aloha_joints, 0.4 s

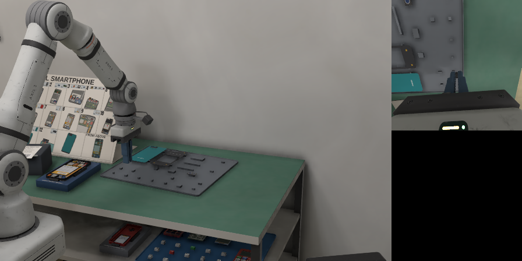R joints 10 25 113 0 42 -99, 534 -84 873, 0 -1 -100, -100 0 0, 6. Torso joints 432. Base. Camera -952 -995 1539, 87 39 -31, 41 -91 -1
[0.173, 0.444, 1.968, -0.009, 0.726, -1.733, 0.05, 0.432, 0.000, 0.000, 0.000]

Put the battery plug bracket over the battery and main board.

[-0.034, 0.397, 2.049, 0.001, 0.698, -1.556, 0.04, 0.432, 0.000, 0.000, 0.000]
